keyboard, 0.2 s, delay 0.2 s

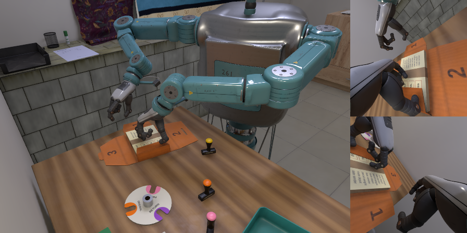R -221 477 762, -22 96 -19, -50 -28 -82, 36, tips 16 12 114, 15 81 115, 6 44 74. L -90 497 641, 4 98 -19, 89 -11 -43, 34, tips 16 -12 113, 15 -80 113, 6 -43 74. Base. Camera 1339, -1 53 85, 100 3 0

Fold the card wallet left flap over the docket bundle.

L> z7 index 0 -2 0
